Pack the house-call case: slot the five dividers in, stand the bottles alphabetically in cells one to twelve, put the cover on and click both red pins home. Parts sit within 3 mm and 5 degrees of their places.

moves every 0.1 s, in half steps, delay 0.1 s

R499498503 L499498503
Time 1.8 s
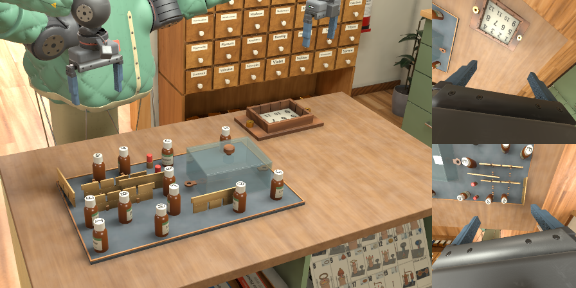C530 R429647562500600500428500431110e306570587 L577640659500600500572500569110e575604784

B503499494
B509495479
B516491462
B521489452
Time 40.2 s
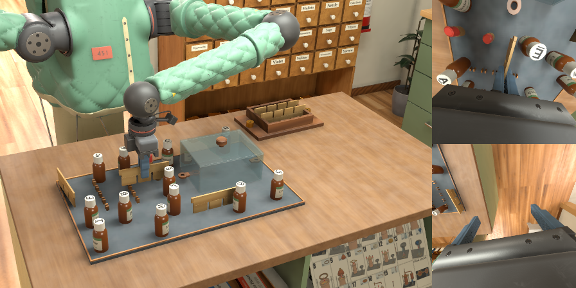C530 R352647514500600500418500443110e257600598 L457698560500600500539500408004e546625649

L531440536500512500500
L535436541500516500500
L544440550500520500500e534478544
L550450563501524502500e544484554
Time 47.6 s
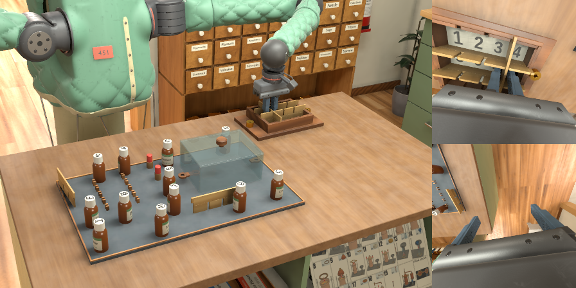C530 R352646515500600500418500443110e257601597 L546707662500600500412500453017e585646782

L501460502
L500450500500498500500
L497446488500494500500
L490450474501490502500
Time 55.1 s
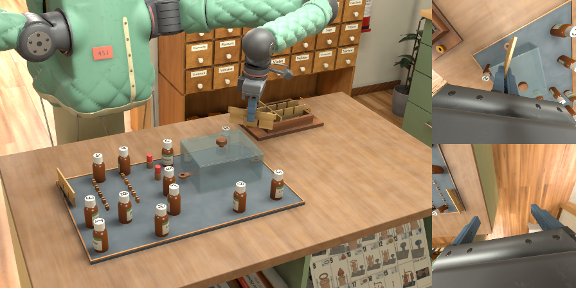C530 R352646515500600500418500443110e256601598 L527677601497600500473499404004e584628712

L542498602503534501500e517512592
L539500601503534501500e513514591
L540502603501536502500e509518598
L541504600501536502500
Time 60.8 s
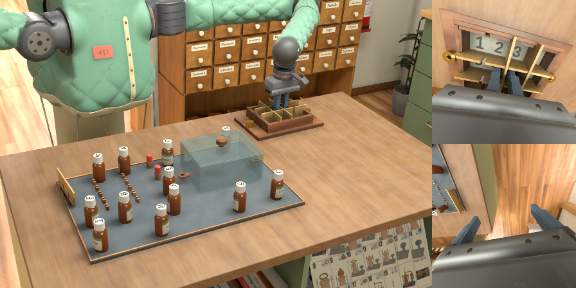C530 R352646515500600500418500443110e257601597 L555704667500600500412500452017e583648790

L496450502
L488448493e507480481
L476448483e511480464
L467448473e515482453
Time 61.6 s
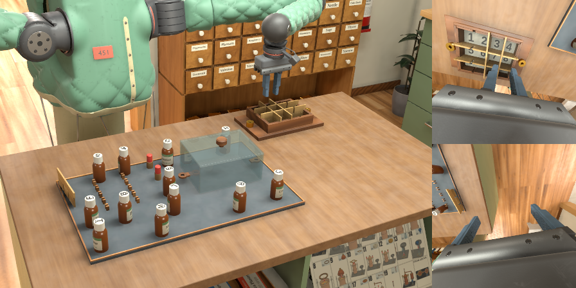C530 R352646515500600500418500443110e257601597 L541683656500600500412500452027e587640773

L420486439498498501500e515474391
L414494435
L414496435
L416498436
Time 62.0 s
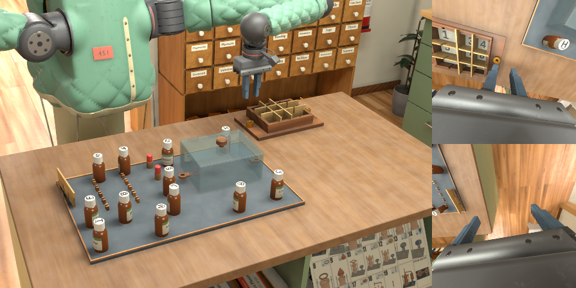C530 R352647514500600500418500443110e257601597 L524681642500600500413500451027e589635749

L414498435e494482372
L414498435500498500500e489482370
L414498435e480480370
L414500435e476486376
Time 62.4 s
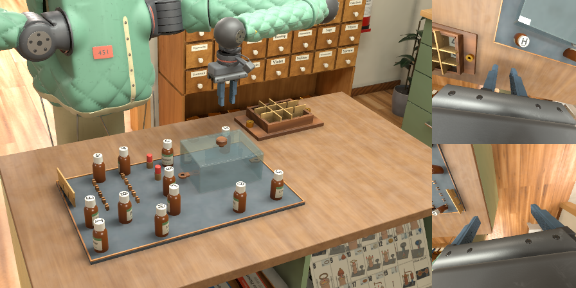C530 R352647514500600500418500443110e257601597 L505681628501600500413501450027e587630723

L415498434e470490377
L417496438499498503500e467494385
L417496438e458490385
L416498436
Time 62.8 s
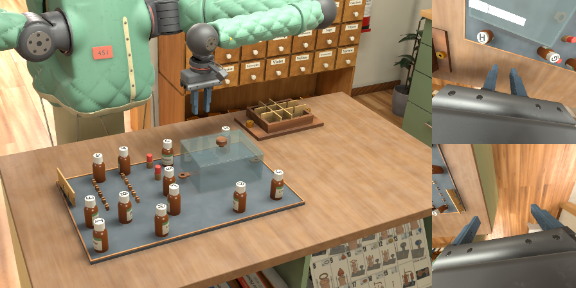C530 R352647514500600500418500443110e257601597 L486681613500600500414500450027e580627697

L416498436
L414498437e444496392
L414496435498498501500e438494394
L416496436e435496400
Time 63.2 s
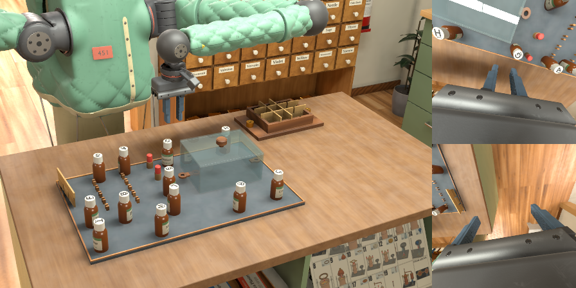C530 R352647514500600500418500443110e257600598 L468681598500600500414500449027e568625675

L416498436e429498401
L416498436
L416496436500498500500
L416498436e418502413
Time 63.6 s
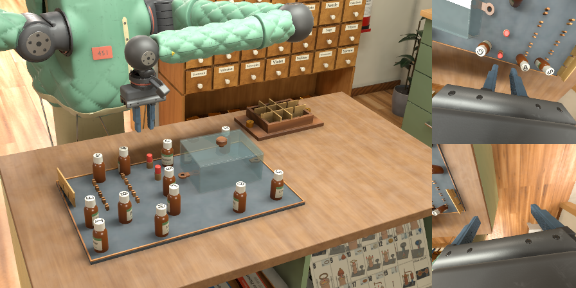C530 R352647514500600500418500443110e257600598 L449681583500600501414500448027e553624655

L416498436e417504418
L414500437e414508421
L417502438e412508427
L416504436497498499500e409510430
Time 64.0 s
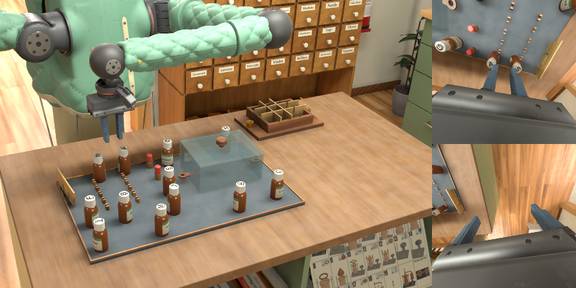C530 R352647514500600500418500443110e257600598 L430682569500600501415501448027e535624639

L420506439e409516435
L428510446e419516446
L441512455e431514458
L454512464
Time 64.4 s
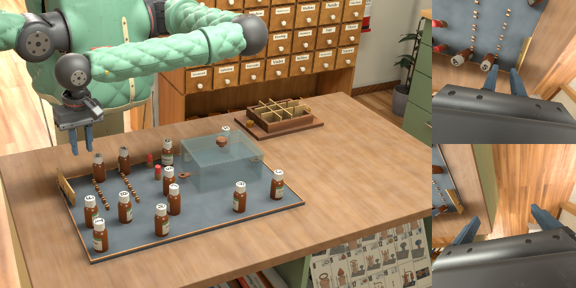C530 R352647514500600500418500443110e257600598 L414685556501600501415501447027e518625628

L459508471
L469508477
L477510484498498501500
L488510493
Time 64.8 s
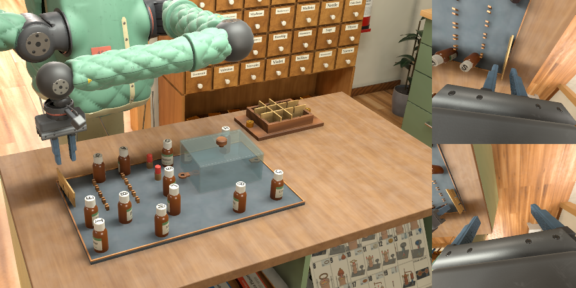C530 R352646515500600500418500443110e257600598 L407688550500600500415501447027e510627624

L497506499
hold
hold
hold
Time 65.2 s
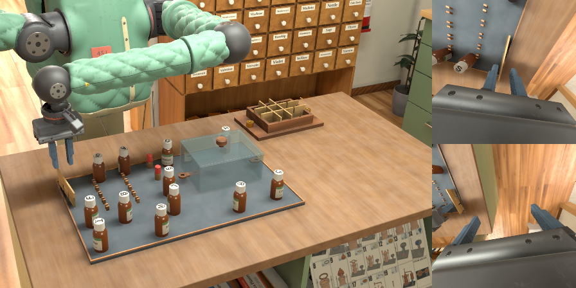C530 R352646515500600500418500443110e257600598 L407689550500600500415500447027e510628624

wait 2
L500512504
L500528504e492524493
L502546504e491532491
L501558502e491538491
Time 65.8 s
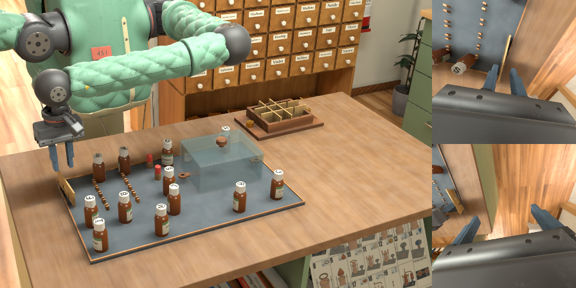C530 R352646515500600500418500443110e257600598 L407693550500600500415500447027e510631623

L499560503e489540490
L500556504e492538493
L501538502e493528495
L501518502
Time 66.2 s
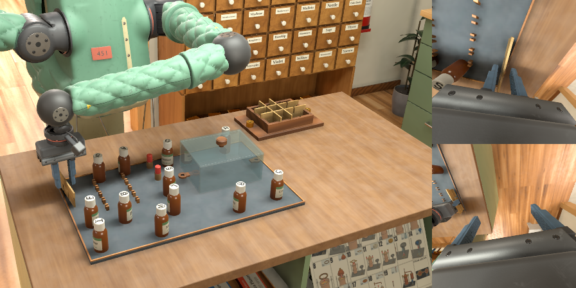C530 R352647514500600500418500443110e257600598 L407706550500600500415500447027e510637622

hold
L500498504
L502496504500500500474
hold
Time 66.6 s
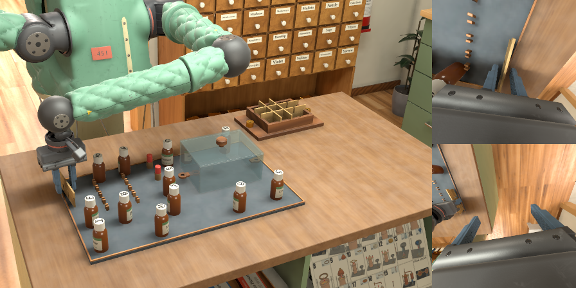C530 R352646515500600500418500443110e257600598 L407708550500600500415500447027e510638622

hold
hold
L499498503
hold
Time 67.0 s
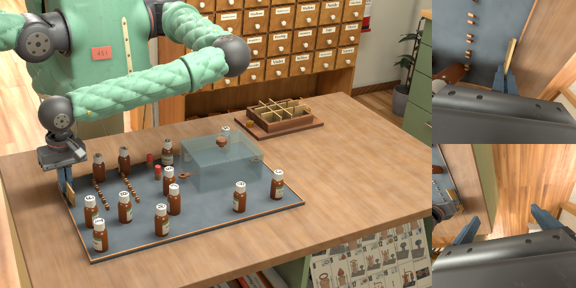C530 R352646515500600500418500443110e257600598 L407708550500600500415500447004e510638622

hold
L499486503
L499472503
L502456504
L505448506
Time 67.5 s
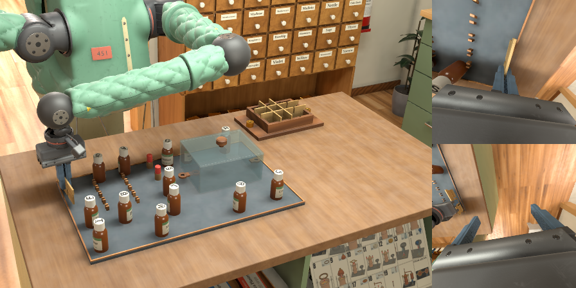C530 R352647514500600500418500443110e257600598 L407705550500600500415500447004e510637622

L516446515
L528444522e519474513
L536440529501502502500e532472520
L541436536
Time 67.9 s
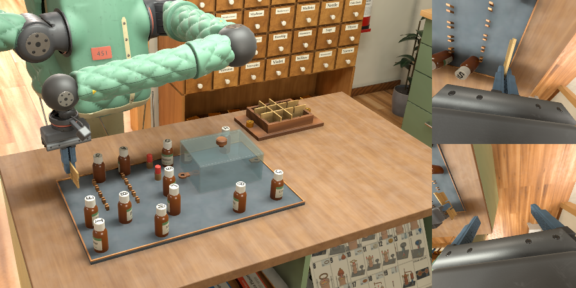C530 R352646515500600500418500443110e257600598 L412692554500600500415500447004e516629627

L551442542
L562450550
L574462558e565488544
L582476565e571492551
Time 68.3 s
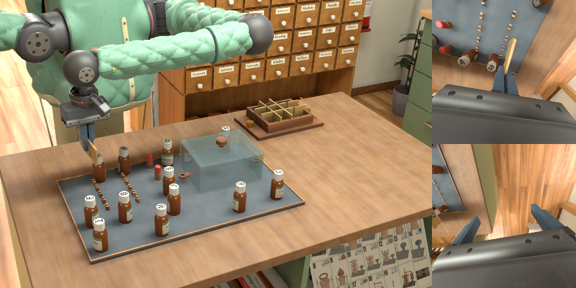C530 R352647514500600500418500443110e257600598 L423682563499600500415499447004e526625633

L586488568503502501500e576502557
L584492569e571510557
L586496570e572508563
L586498570e573508569
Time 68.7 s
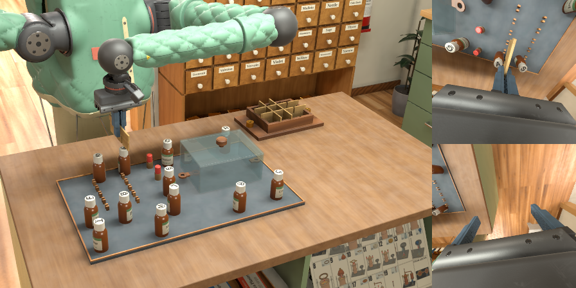C530 R352646515500600500418500443110e257600598 L443680578499600501414499448004e548623650

L589498571e570512573
L586498568503502501500e567514575
L586498568e564514578
L584498569e558514579
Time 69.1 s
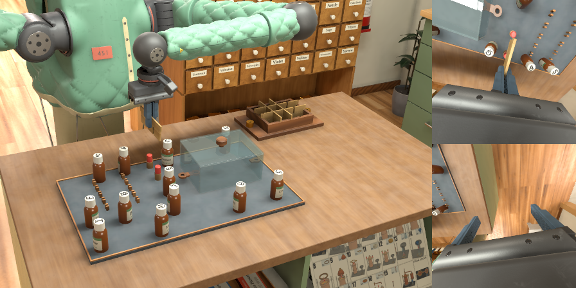C530 R352646515500600500418500443110e257600598 L462680593498600501414499449004e564625669

L586498568e556514584
L586496570502502499500e554512590
L584496569e549516589
L586498568503500501500e545514594
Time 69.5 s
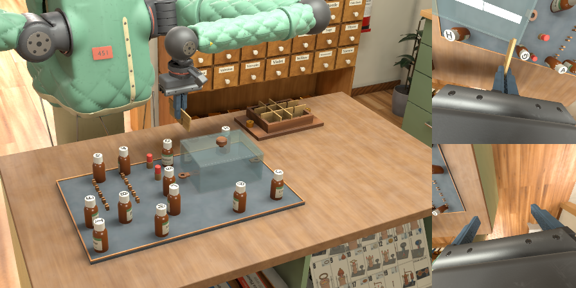C530 R352646515500600500418500443110e257601598 L479680606499600502414500450004e574626685

L586498568503500501500
L586498568
L586498568
L586498568502502499500e527514602
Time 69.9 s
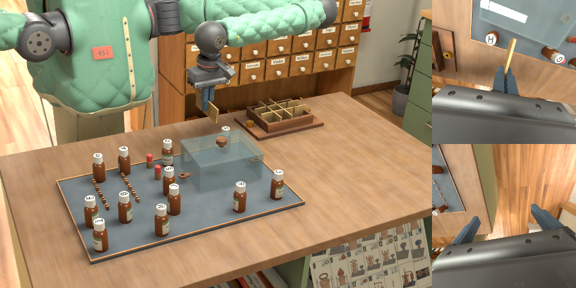C530 R352646515500600500418500443110e257601598 L497680620498600503413500450004e583629708

L586498570e522512607
L586496570e518518607
L586498570501500502500e512520609
L586500568e506520606
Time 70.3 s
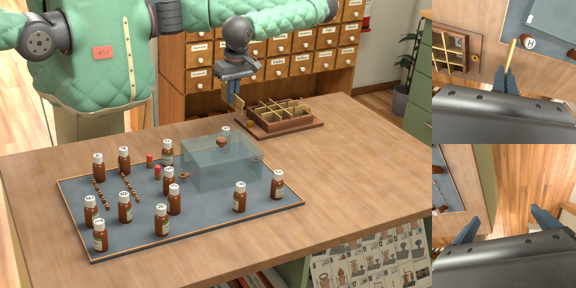C530 R352646515500600500418500443110e256601597 L518680636497600503413499451004e589634740

L585502566502502499500e503518603
L586502570502502499500
L586502568
L586506568
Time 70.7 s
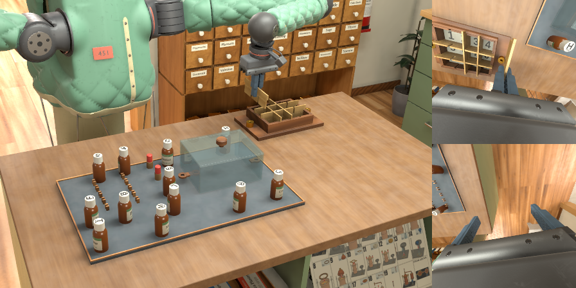C530 R352646515500600500418500443110e257601597 L537681651497600504413499451004e589638764

L583514567502500499500e486520587
L581520563502502499500e483514581
L567522552
L555524545
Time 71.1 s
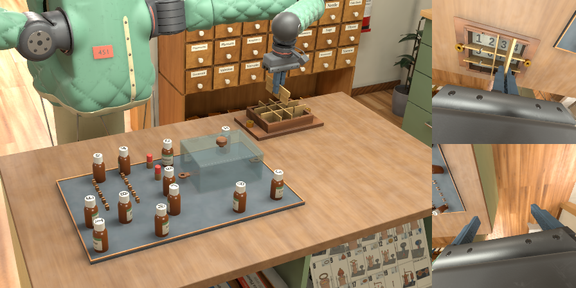C530 R352646515500600500418500443110e257601597 L554685663497600505412500452004e585642783

L545520538500500500500
L541518534
L529520524
L518520516
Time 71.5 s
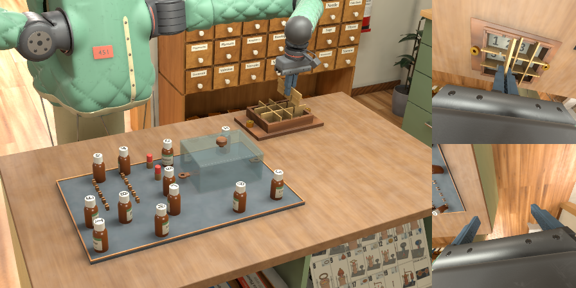C530 R352646515500600500418500443110e257601597 L562690670497600505412500452004e582645792

L509514509
L502508504
hold
hold
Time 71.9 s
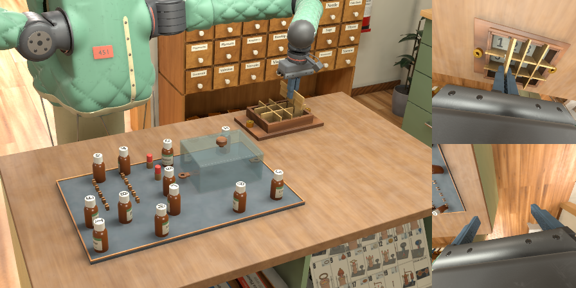C530 R352646515500600500418500443110e257601597 L563693671497600505412500452004e582646793

hold
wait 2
L501502506
L500506509
L499508507
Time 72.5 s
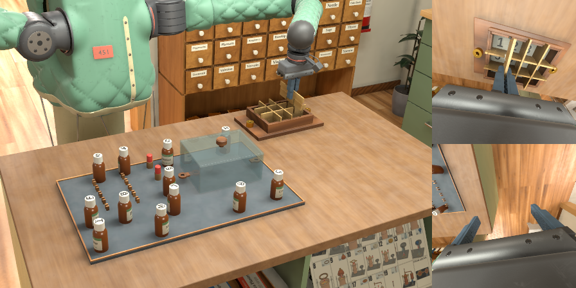C530 R352646515500600500418500443110e257601597 L563693672497600505412500452004e581646794

L499508503
L501510502
L501510502
L499508503
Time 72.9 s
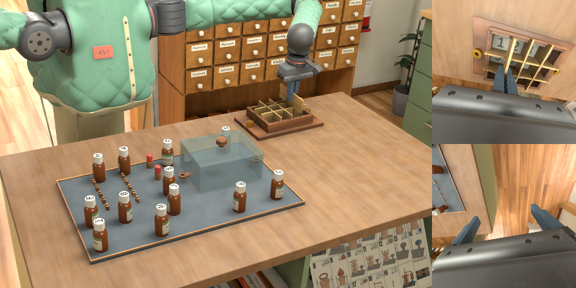C530 R352646515500600500418500443110e257601597 L563696672497600505412500452004e581647794

L499510503
L499510503
L501508502
L500504500
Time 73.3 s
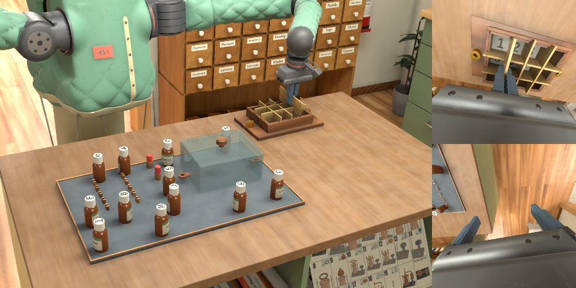C530 R352646515500600500418500443110e257601597 L563698672497600505412500452004e581647794

L501502497
L502502499497500499500
L501504502495500498500
L499506503494500496500
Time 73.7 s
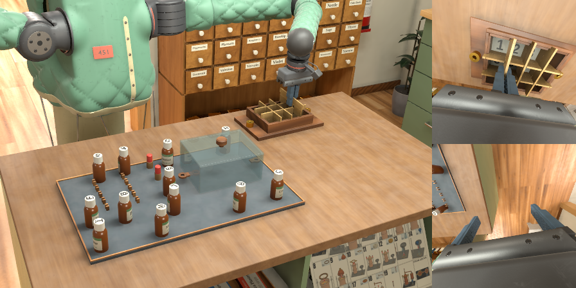C530 R352646515500600500418500443110e257601597 L564699671498600503412500452004e581647795

L497508504
L497514504495500498500
L498518505494500496500
L499496503500500500500
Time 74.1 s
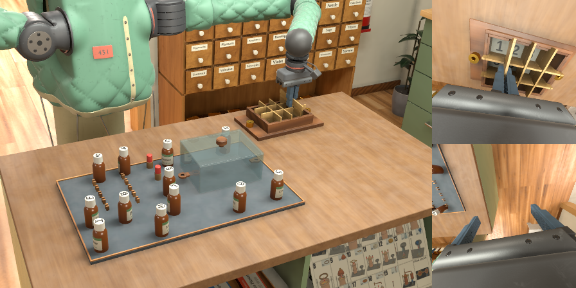C530 R352647514500600500418500443110e257601597 L564700671500600501412500452004e581648796

L498492505500500500500
hold
hold
hold
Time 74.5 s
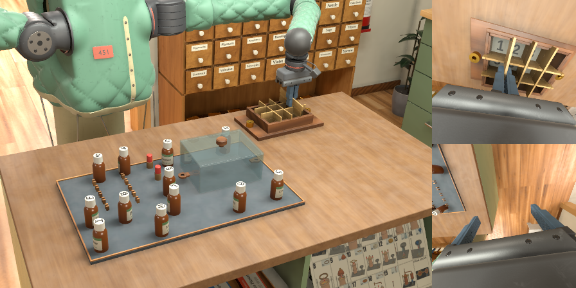C530 R352646515500600500418500443110e257601597 L564700672500600501412500452004e580648796

hold
L497488504497500499500
L497476504
L497462504
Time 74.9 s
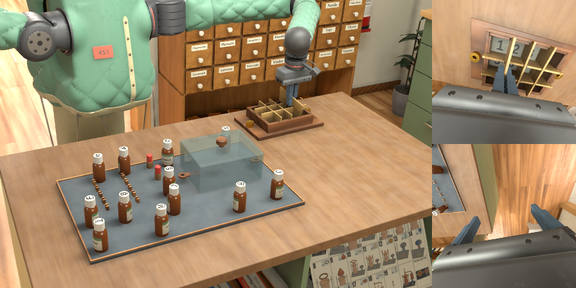C530 R352646515500600500418500443110e257601597 L563698672500600500412500452004e580647797

L499450503
L499452503500498500500
L496458502500494500500
L496474502500490500500
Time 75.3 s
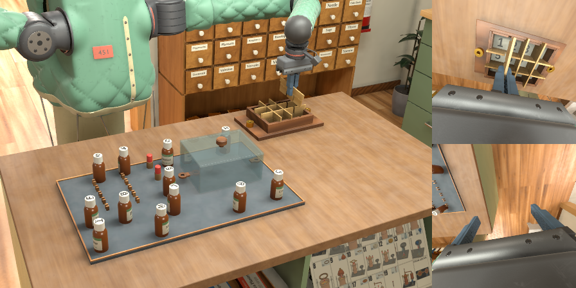C530 R352646515500600500418500443110e257601597 L563688672500600500413500451004e580646796

L495488498500486500500
L495496498498482501500
L493498499498480501500
L493498499498480501500
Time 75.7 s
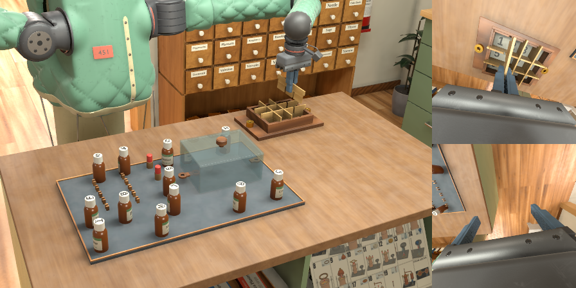C530 R352646515500600500418500443110e257601597 L562687671500600499420499440004e581646796

L492498497500482500500
L495498498500482500500
L495498498500482500500
L495498498498482501500
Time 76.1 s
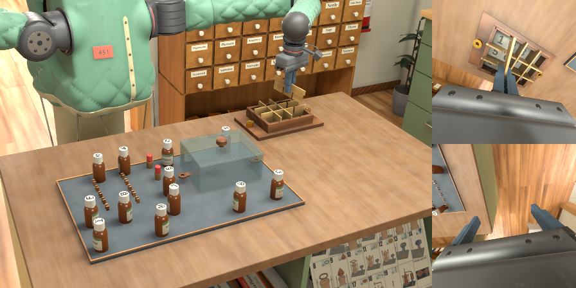C530 R352646515500600500418500443110e257601597 L561687670500600499429499430004e581646795

L493498499498480501500
L493498499500480500500
L493498499500482500500
L495498498500482500500e504492489
